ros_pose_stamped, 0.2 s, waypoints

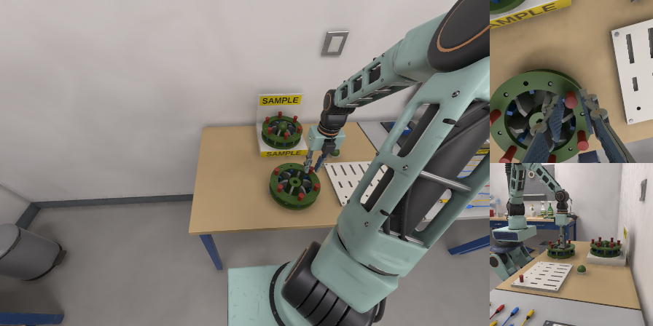R 436 -157 901, 0 -1 -100, 0 -100 1, 28. Base. Camera -3 130 1462, 65 -4 -76, -6 -100 0
pose: {position: {x: 0.4360, y: -0.1567, z: 0.9006}, orientation: {x: 1.000, y: -0.002, z: -0.001, w: 0.004}}
gripper: {position: 0.0279}
base: {forward: 0.0000, left: 0.0000, turn_left: 0.000}

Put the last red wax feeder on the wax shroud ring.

pose: {position: {x: 0.4335, y: -0.1636, z: 0.9186}, orientation: {x: 1.000, y: -0.002, z: 0.000, w: 0.004}}
base: {forward: -0.0001, left: -0.0001, turn_left: 0.000}
